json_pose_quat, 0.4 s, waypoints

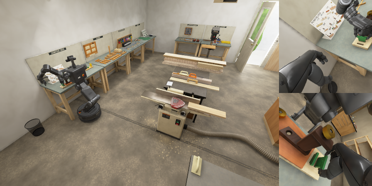R 323 161 927, 4 28 -96, -99 12 -1, 33, tips 16 13 124, 15 78 125, 6 44 66, -10 42 58, -21 40 53. L 345 432 1065, 0 0 -100, -87 49 0, 48, tips 15 -15 124, 24 -78 125, 6 -78 125, -10 -40 66, -21 -39 60. Base. Camera -2044 1401 2289, 36 -72 -59, -90 -44 -1
{"right": {"position": [0.323, 0.161, 0.927], "rotation": [0.111, -0.657, 0.740, 0.093], "gripper": 0.033, "thumb": [0.016, 0.013, 0.124], "index": [0.015, 0.078, 0.125], "middle": [0.006, 0.044, 0.066], "ring": [-0.010, 0.042, 0.058], "little": [-0.021, 0.040, 0.053]}, "left": {"position": [0.345, 0.432, 1.065], "rotation": [0.000, 0.507, -0.862, -0.001], "gripper": 0.048, "thumb": [0.015, -0.015, 0.124], "index": [0.024, -0.078, 0.125], "middle": [0.006, -0.078, 0.125], "ring": [-0.010, -0.040, 0.066], "little": [-0.021, -0.039, 0.060]}, "base": [0.000, 0.000, 0.000]}

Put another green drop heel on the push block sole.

{"right": {"position": [0.323, 0.160, 0.921], "gripper": 0.018, "thumb": [0.016, 0.019, 0.124], "index": [0.016, 0.071, 0.125], "ring": [-0.010, 0.041, 0.059]}, "left": {"position": [0.344, 0.432, 1.065], "middle": [0.006, -0.079, 0.125], "ring": [-0.010, -0.040, 0.065], "little": [-0.021, -0.039, 0.059]}}
